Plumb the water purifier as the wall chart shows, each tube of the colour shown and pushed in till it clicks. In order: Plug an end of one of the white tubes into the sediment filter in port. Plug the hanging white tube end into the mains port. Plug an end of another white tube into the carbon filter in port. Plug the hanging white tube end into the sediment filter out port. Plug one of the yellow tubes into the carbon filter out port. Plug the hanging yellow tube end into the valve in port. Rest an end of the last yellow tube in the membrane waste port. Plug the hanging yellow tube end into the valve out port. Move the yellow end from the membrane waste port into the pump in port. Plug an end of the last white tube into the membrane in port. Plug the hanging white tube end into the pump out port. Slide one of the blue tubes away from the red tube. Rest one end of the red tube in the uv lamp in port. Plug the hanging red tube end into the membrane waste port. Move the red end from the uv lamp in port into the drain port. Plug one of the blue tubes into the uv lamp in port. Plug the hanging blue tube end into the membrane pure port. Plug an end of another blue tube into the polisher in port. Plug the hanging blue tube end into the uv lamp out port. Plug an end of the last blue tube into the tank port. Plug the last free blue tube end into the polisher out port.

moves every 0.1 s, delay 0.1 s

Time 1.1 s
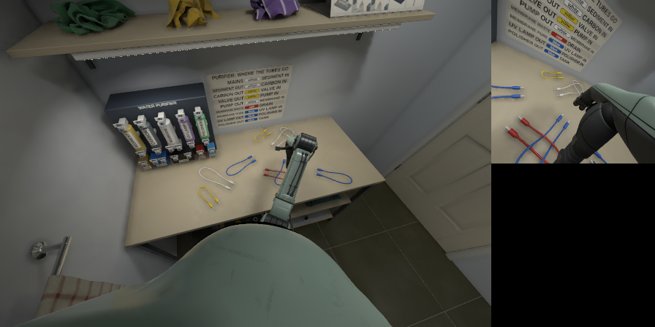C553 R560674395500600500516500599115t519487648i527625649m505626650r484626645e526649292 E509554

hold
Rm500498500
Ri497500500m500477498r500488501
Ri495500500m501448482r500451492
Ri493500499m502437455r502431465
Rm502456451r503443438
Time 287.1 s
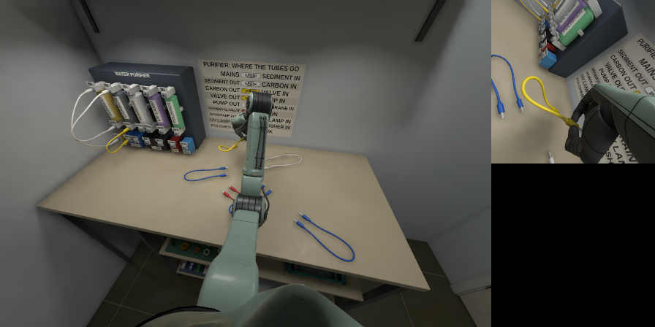C543 R501610416518597518439496579000t520541628i525566632m508554575r486552568e505616325 E449543

R499500500499499500500t503511495i502489493
R500500500t503507498i502492496r500500499
hold
hold
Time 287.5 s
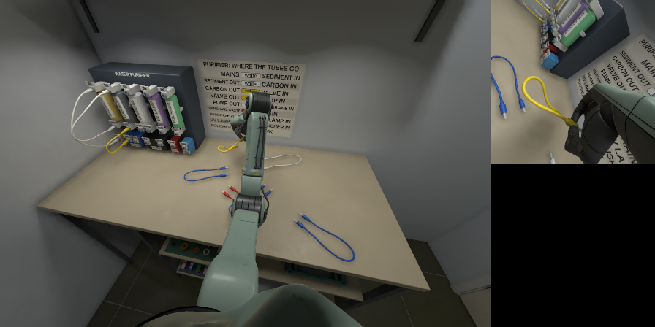C543 R501610416517597518438497578000t520540629i525566632m508554575r486552567e505616326 E449543

Rt502507497
hold
B497500504
B490500514
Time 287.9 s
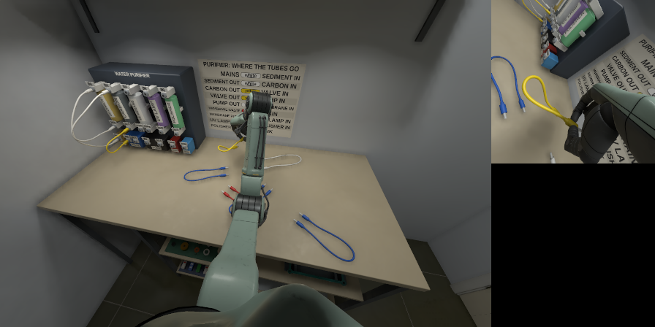C543 R501610416517597518438497578001t521540629i525566632m508554575r486552567e505616326 E449543

B480499529
R500498498 B472499543
R499498498 B466498550
R499499499 B465498552
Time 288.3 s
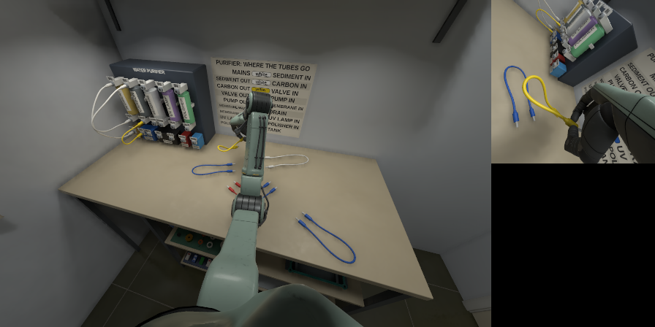C543 R500610416517597518438497578001t521540629i525566632m508554575r486552567e505616327 E449543

B467498549
B472499540
B480499528
R501501501 B490500514
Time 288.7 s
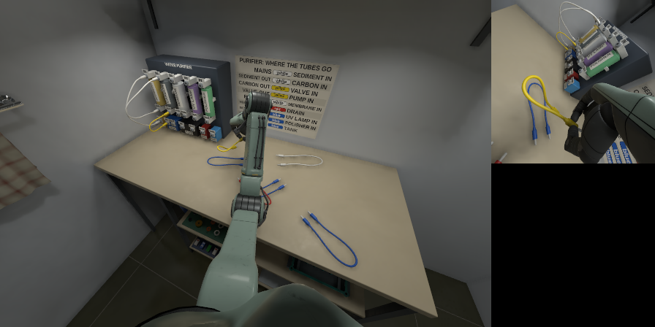C543 R500610416517597518438497578001t521540629i525566632m508554575r486552567e504616327 E449543

R501501501 B502500508
B515500515
R497501501 B528500529
Rt501507497r500500501 B538501542
